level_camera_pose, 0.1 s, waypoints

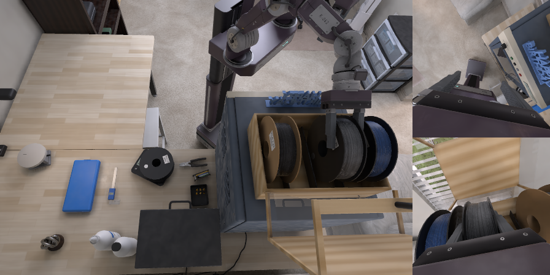R 401 545 255, 2 50 -87, -100 1 -2, 60. L 483 552 725, 0 100 0, -69 0 -72, 110. Camera 2093, 4 90 44, 100 -4 0
R600636314502550413400501498060 L621638431500600500431500428110

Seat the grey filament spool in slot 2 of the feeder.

R601638314502550413400500498050
